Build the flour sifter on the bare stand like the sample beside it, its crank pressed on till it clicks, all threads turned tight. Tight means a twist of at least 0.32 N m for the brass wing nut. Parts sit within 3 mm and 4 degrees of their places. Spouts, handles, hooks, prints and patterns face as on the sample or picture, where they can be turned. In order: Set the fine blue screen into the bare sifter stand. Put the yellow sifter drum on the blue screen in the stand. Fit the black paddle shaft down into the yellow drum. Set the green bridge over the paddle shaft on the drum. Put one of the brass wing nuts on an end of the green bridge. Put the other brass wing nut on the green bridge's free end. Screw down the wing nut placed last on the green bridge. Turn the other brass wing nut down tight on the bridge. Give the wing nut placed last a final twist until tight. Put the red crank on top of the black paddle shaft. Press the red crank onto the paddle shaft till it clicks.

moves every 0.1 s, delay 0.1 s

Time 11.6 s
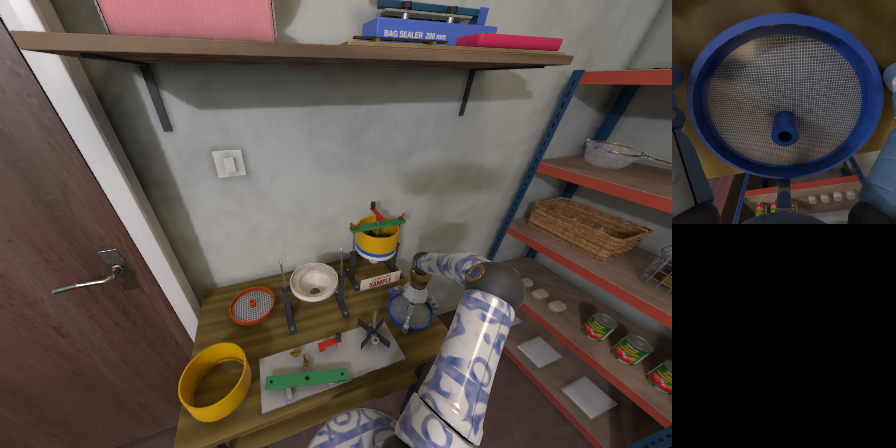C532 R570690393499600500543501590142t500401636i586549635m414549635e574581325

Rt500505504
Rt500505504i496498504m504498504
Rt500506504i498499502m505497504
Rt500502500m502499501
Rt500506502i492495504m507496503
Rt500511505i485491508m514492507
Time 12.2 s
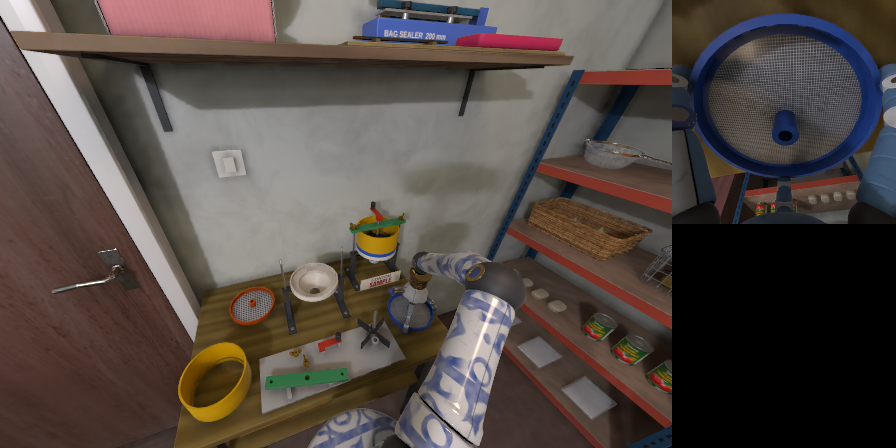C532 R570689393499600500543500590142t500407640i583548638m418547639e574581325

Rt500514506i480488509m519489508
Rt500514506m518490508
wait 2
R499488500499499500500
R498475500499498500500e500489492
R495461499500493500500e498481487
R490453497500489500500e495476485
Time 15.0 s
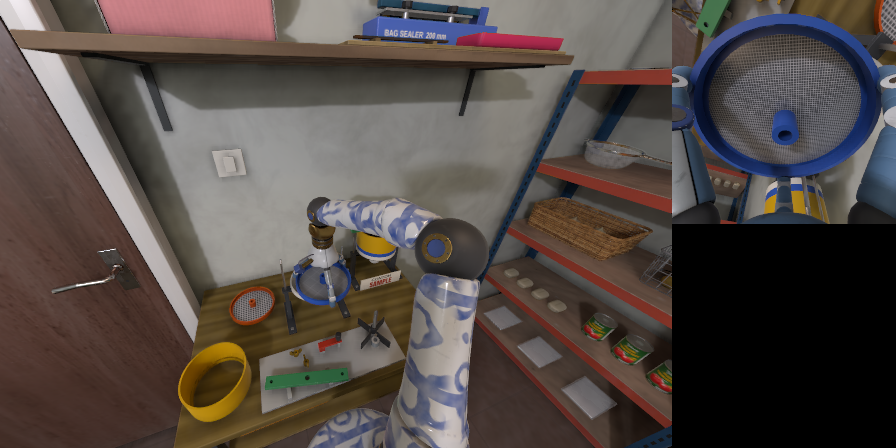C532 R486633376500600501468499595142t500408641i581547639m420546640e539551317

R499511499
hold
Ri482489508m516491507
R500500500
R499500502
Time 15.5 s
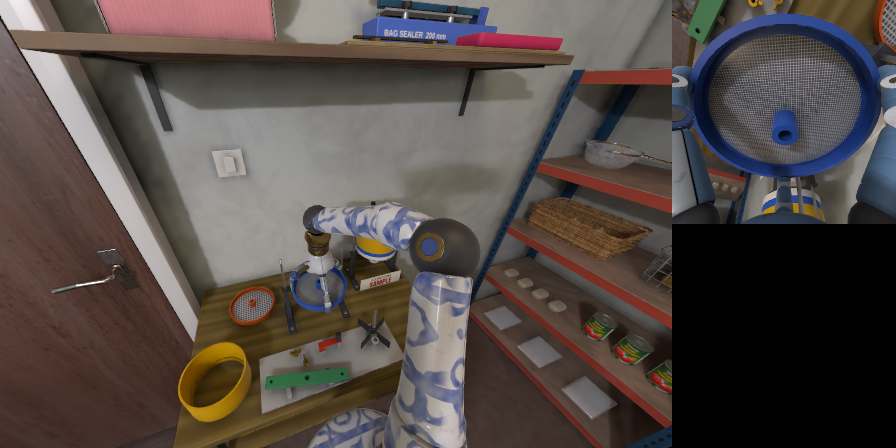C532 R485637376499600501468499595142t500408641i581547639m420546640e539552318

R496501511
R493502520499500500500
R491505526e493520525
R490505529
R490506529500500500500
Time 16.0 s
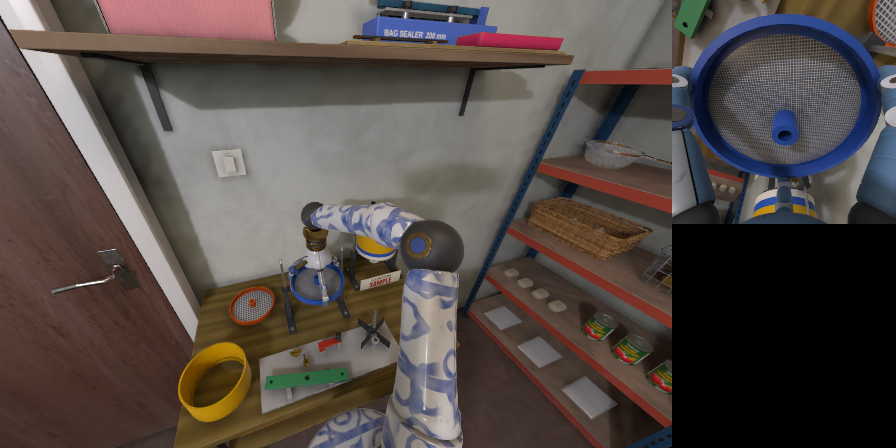C532 R482638384499600499468501595142t500408641i581547639m420546640e536559327

R490507528
R492510522t501514506
R494512515500500500500
R497509508
R499505503
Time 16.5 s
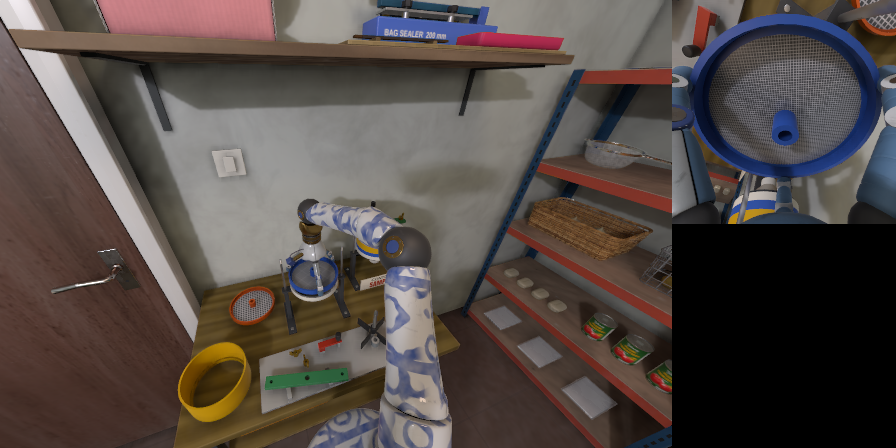C532 R478643395499600498468501595142t500408641i581547639m420546640e530567335

R500502500
R500503499
R500506500
R501507500
R500505500
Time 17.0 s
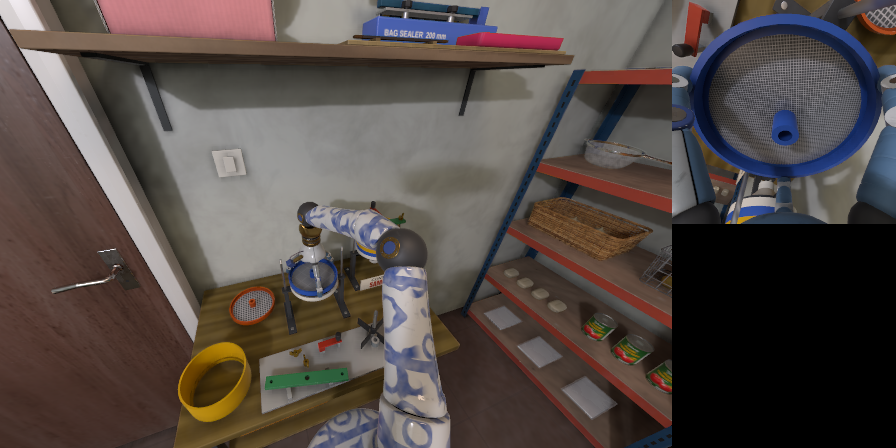C532 R477646396499600499468501595142t500408641i581547639m420546640e530568336

hold
hold
R499498500
R499493500
R500490500
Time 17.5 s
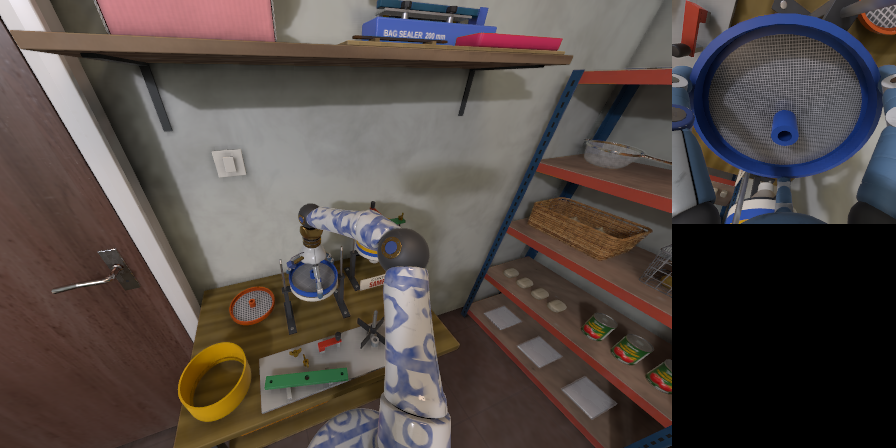C532 R477646396499600499468500595142t500408641i581547639m420546640e530568335

R500489500
hold
R500497500t501514506m516492508
Rt501514506
Rt501514506
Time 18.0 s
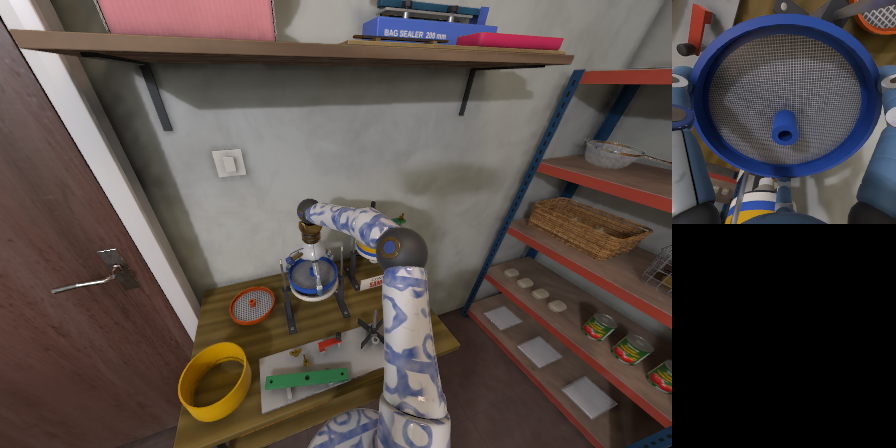C532 R477642396499600499468501595142t500408641i581547639m420547640e530567335

R500500499t501514506i483488509
R500504499t501514505m516491507
R500509499500500499500t501514505e502504504
R500511500t501514505
R500510500t501514506
R500506500t501514506i481489509m515491507
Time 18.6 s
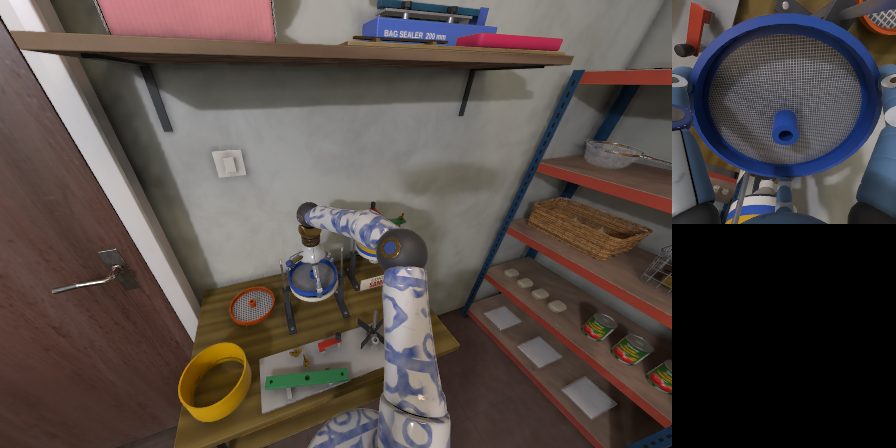C532 R477646396500600499468501595142t500409640i582547639m420547640e530569336

Rt502514506
Rt502514506
Rt502514506
R500500500t501511505i487492507m511494506
R500500500500500500500t500503502i496497503m504498503
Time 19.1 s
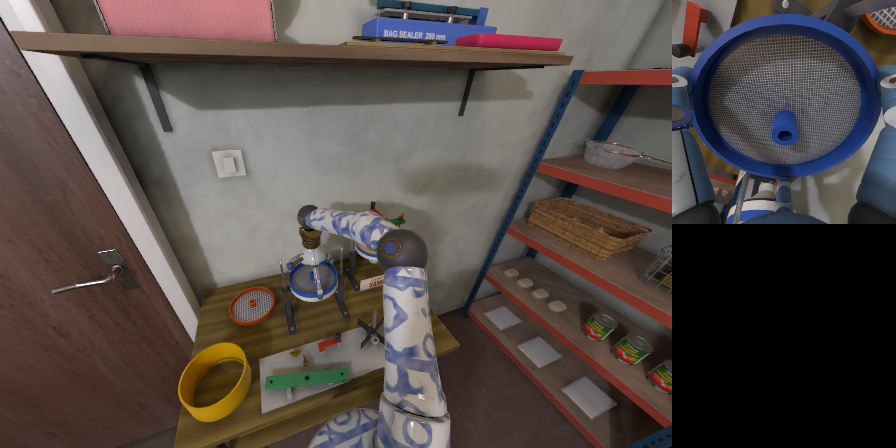C532 R478648396500600499468501595142t500408640i582547639m419547639e530569336

Rt500499500i501500500m500501500
Rt500499499i501500499m500500499
Rt500499499i501500499m499500499
Rt500498498i502501498m499501498
R500500500t500494495i505503496m495503496
Rt500492493i506504495m493504494
Rm494503496
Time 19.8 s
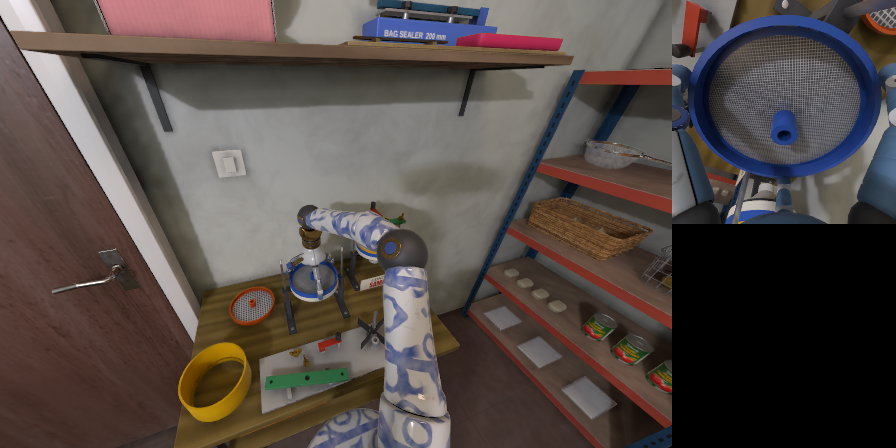C532 R477648396500600499468501595142t500402636i586549636m415549636e530569336

Rt500497498
hold
Rt500499500
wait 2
R500488500
R500475499
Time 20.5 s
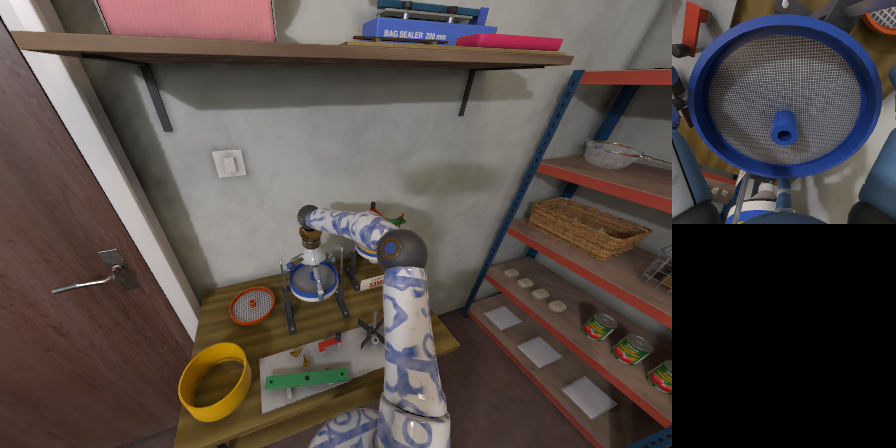C532 R478648396500600499468501595142t500397632i589552633m411551633e530569336

R498465497
R495460495
R487458488
R479460479e490487488
R471466471
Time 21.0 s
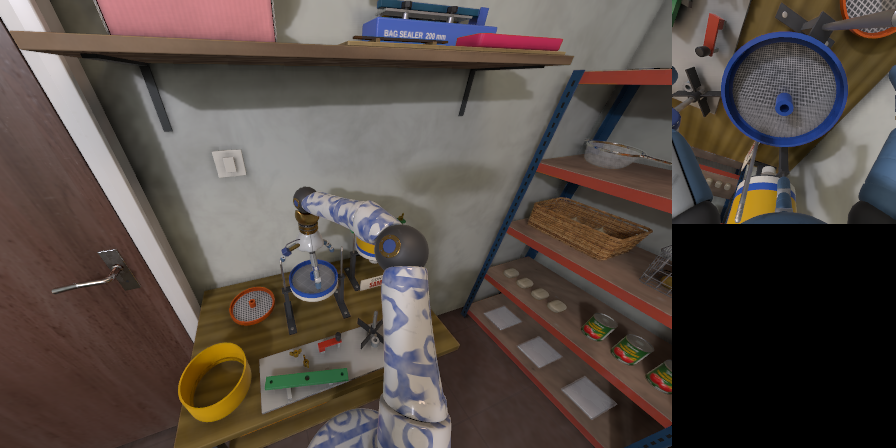C532 R474628392500600499468501595142t500397632i589552633m411551633e527562330

R466474466
R462482463
R461488461
R461494461500498501500e486492490
R461498461500496502500e488494492
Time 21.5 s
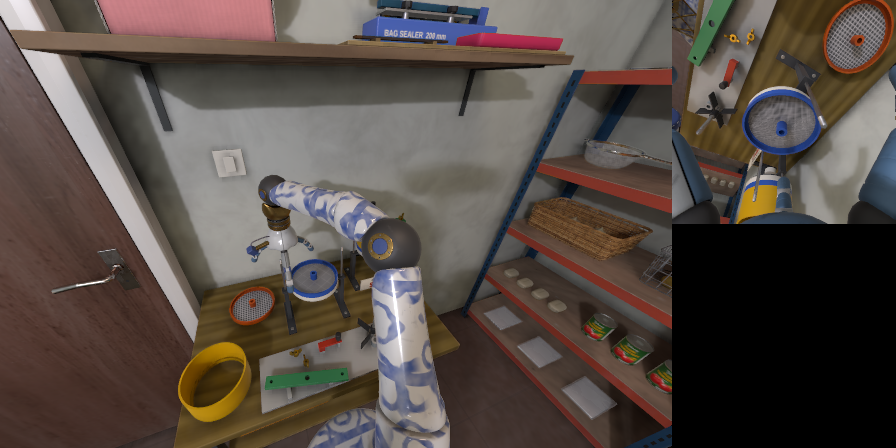C532 R455617374500600499468501595142t500397632i589552633m411551633e519555323

R462503462501493503500e489495493
R461507461502488504500
R462511462503485505500
R462514462504483505500
R463519463504481506500
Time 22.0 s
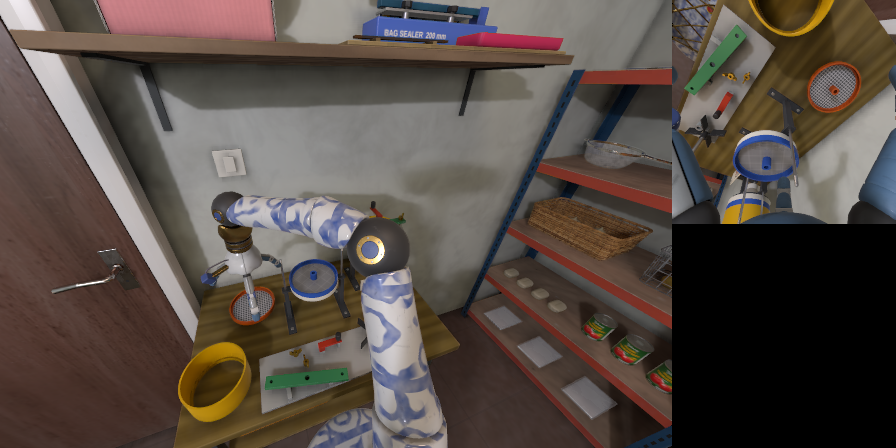C532 R435621353495600503451495587142t500397632i589552633m411551633e513552319

R465523464505480506500e491502501
R468528467506481505500
R469533469506481505500
R472539473506482505500
R477544477506483504500
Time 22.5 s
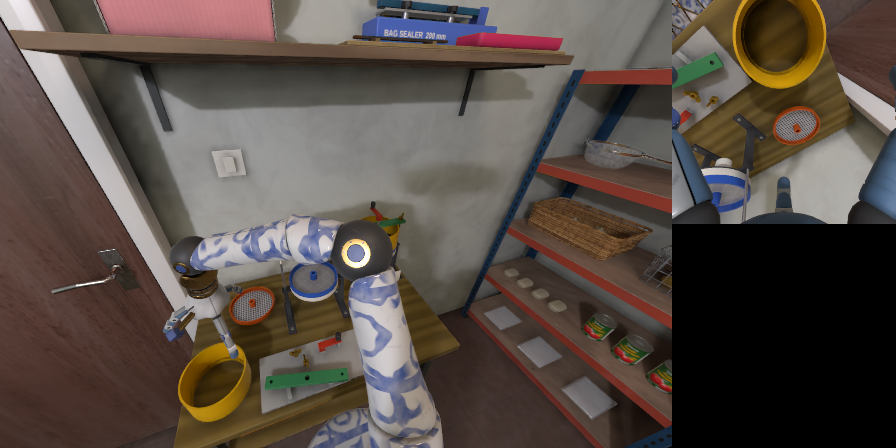C532 R417635335484598509425482563142t500397632i589552633m411551633e505555320

R484547484505486504500e485513509
R490548490504489503500e487514511
R497540497503494502500e489512509
R500530500
R501516501
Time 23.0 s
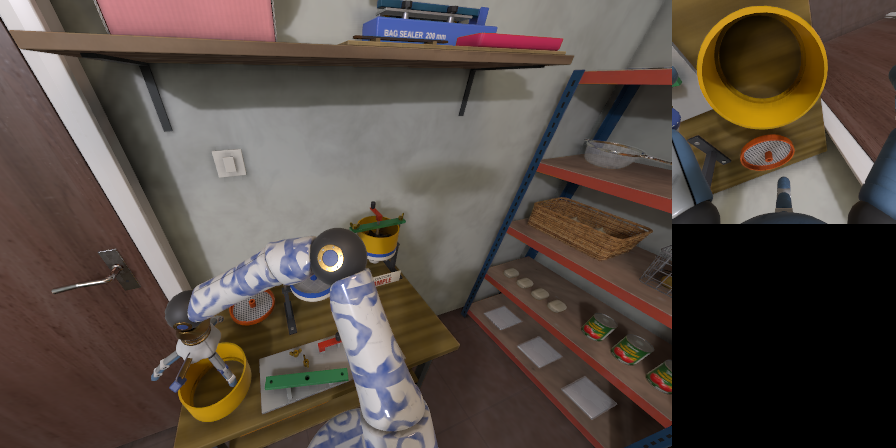C532 R411658329478597512415474546142t500397632i589552633m411551633e498561324

hold
hold
hold
R500500500500499500500
R500502500t500501500m501500500
R503510498m501500500
